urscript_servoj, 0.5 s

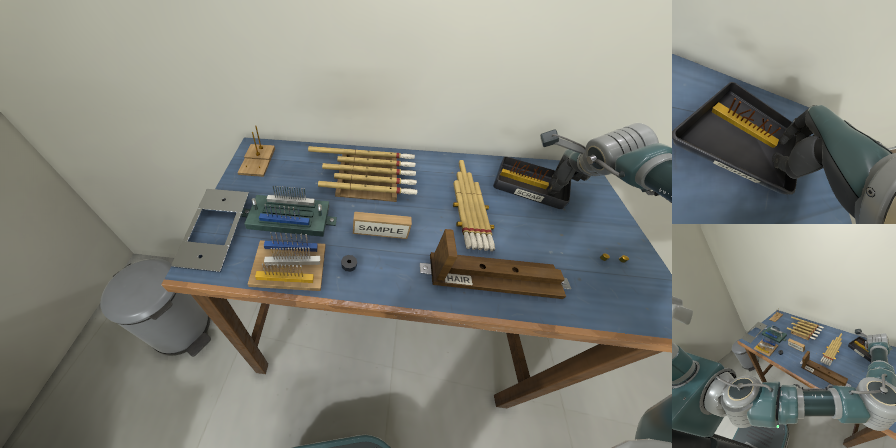R joints 78 74 -90 65 -115 43 -136, 583 -615 20, 7 -3 -100, 78 -62 7, 8, tips 15 30 124, 15 62 124, 7 45 63, -10 43 56, -22 42 51. Torso joints 580. Base. Head -8 50. Camera 128 -16 517, 63 -9 -77, -14 -99 0
servoj([1.3539, 1.2875, -1.5679, 1.1375, -2.0074, 0.7591, -2.3813])
rq_move(233)
set_thumb([0.015, 0.030, 0.124])
set_index([0.015, 0.062, 0.124])
set_middle([0.007, 0.045, 0.063])
set_ring([-0.010, 0.043, 0.056])
set_little([-0.022, 0.042, 0.051])
set_torso([0.580])
set_base([0.000, 0.000, 0.0000])
set_head([-0.1407, 0.8741])

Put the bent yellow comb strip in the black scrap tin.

servoj([1.4281, 1.3167, -1.5282, 1.1837, -2.0117, 0.8697, -2.4248])
rq_move(228)
set_thumb([0.015, 0.030, 0.125])
set_index([0.015, 0.063, 0.125])
set_middle([0.007, 0.046, 0.066])
set_ring([-0.010, 0.042, 0.058])
set_little([-0.021, 0.041, 0.051])
set_base([0.000, 0.000, 0.0005])
